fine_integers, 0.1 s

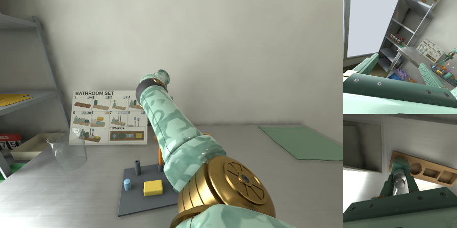R 350 -747 133, -1 1 -100, -82 -58 0, 31. L 364 380 193, 74 -66 -12, -62 -74 26, 110. Base. Head -75 23. Camera 117 -90 446, 24 -89 -38, -96 -26 0
35014,-74687,13297,-27879,14426,175,3108,36442,38049,19334,19142,-4470,15353,11000,0,0,0,-13035,3947

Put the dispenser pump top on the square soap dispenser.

35016,-74584,12903,-27876,14425,174,2131,36448,38077,19310,19141,-4466,15351,11000,13,-10,-2,-13031,3948
